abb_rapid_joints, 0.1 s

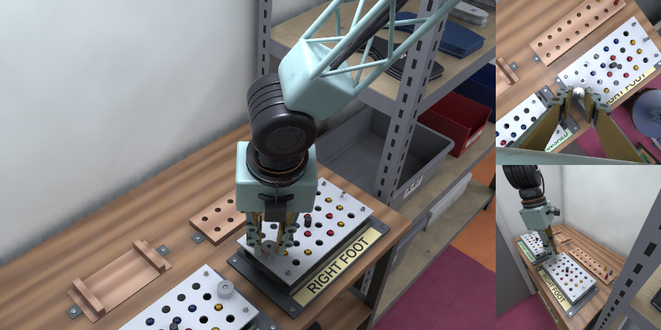R joints -48 50 96 -18 34 -83, 626 584 950, 14 -9 -99, -56 -83 0, 27. Torso joints 238. Base. Camera 153 949 1688, 61 -41 -68, -54 -84 1
MoveAbsJ [-48.3,50.0,96.3,-17.7,33.6,-82.8], vmax, fine, tool0;
g_MoveTo 27.5;
Set_torso [238.5];
Set_base [0.0,0.0,0.0];

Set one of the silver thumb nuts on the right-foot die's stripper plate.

MoveAbsJ [-48.4,50.4,96.3,-18.0,33.3,-82.5], vmax, fine, tool0;
g_MoveTo 22.4;
Set_base [-0.1,0.0,0.0];
